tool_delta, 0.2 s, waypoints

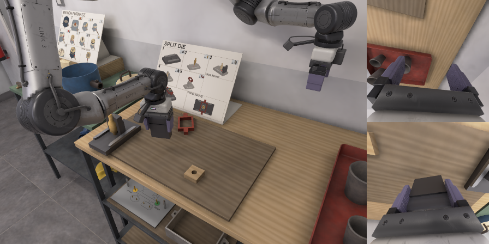R -116 511 714, 1 100 -1, -97 1 26, 70. L 381 348 685, 0 100 0, 57 0 82, 94. Base. Camera 633, -4 57 82, 100 6 0

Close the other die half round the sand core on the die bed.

R514565494499500510488 L500500500 B500500500
